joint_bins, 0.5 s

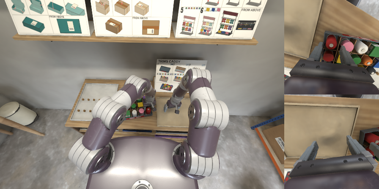R joints 5 45 39 80 3 16 -20, 441 -218 936, 0 1 -100, -22 98 2, 94. L joints -30 59 29 64 0 28 42, 453 -34 921, -1 1 -100, -22 98 1, 56. Torso joints 893. Base. Camera 16 1 1757, 57 2 -82, 4 -100 0

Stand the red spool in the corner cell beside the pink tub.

128 128 128 128 128 128 128 255 116 60 156 188 96 95 170 255 128 128 128 128
